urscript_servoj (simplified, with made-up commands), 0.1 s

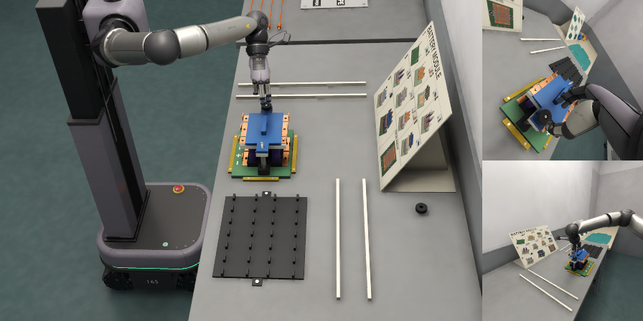R joints 121 43 58 98 -96 -103 131, 505 -236 153, -1 0 -100, 9 -100 0, 38, tips 13 14 104, 20 64 105, 5 65 105, -8 34 56. Torso joints 758. Base. Camera 691 -1722 1263, -14 73 -67, 99 10 -9
servoj([2.1161, 0.7471, 1.0058, 1.7169, -1.6784, -1.7936, 2.2904])
rq_move(135)
set_thumb([0.013, 0.014, 0.104])
set_index([0.020, 0.064, 0.105])
set_middle([0.005, 0.065, 0.105])
set_ring([-0.008, 0.034, 0.056])
set_torso([0.758])
set_base([0.000, 0.000, 0.0000])

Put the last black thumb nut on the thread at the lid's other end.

servoj([2.1338, 0.7744, 0.9965, 1.7578, -1.6993, -1.7739, 2.2548])
rq_move(136)
set_thumb([0.013, 0.013, 0.104])
set_middle([0.005, 0.064, 0.105])
set_ring([-0.008, 0.034, 0.055])
set_base([0.000, 0.000, 0.0003])
